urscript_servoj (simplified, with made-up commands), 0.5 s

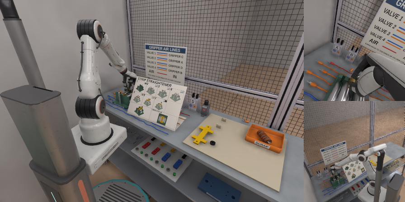R joints -19 16 113 -49 23 71, 658 186 129, 5 18 -98, 96 -29 0, 4, tips 21 47 177, 23 80 179, 9 64 90, -14 61 80, -31 59 73. Torso joints 571. Base. Camera -408 -561 640, 80 39 -45, 43 -90 -2
servoj([-0.3355, 0.2749, 1.9798, -0.8547, 0.3968, 1.2434])
rq_move(248)
set_thumb([0.021, 0.047, 0.177])
set_index([0.023, 0.080, 0.179])
set_middle([0.009, 0.064, 0.090])
set_ring([-0.014, 0.061, 0.080])
set_little([-0.031, 0.059, 0.073])
set_torso([0.571])
set_base([0.000, 0.000, 0.0000])

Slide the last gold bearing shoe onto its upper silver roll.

servoj([-0.4377, 0.3771, 1.8063, -1.0001, 0.7415, 1.1152])
rq_move(255)
set_thumb([0.023, 0.065, 0.171])
set_index([0.026, 0.062, 0.172])
set_middle([0.009, 0.064, 0.089])
set_little([-0.031, 0.058, 0.074])
set_base([0.000, 0.000, 0.0003])
